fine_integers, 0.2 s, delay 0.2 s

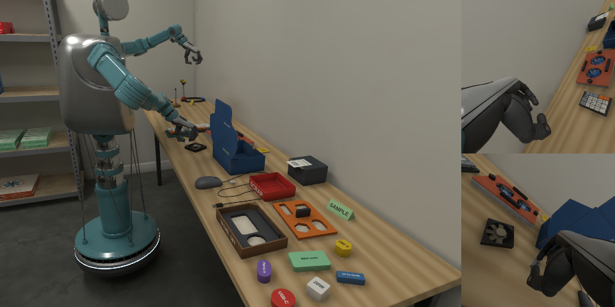R 372 -270 876, 3 -1 -100, 100 -9 3, 6, tips 18 32 107, 18 61 108, 7 44 63. L 521 299 1163, 3 -1 -100, -94 35 -3, 12, tips 18 -28 106, 17 -66 108, 7 -43 74. Base. Camera 150 -1572 1358, 29 88 -38, 95 -30 3
37247,-26971,87637,22909,21025,199,600,1778,3168,10653,1792,6093,10806,665,4445,6278,52099,29868,116290,-17811,25628,-420,1171,1763,-2778,10619,1745,-6602,10785,668,-4297,7422,0,0,0

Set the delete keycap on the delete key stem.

36949,-16186,87361,16379,26578,459,0,1781,3710,10378,1898,5460,10528,666,4447,6268,52095,29876,116274,-17811,25632,-428,1176,1776,-2787,10704,1779,-6547,10776,668,-4299,7435,0,-3,1
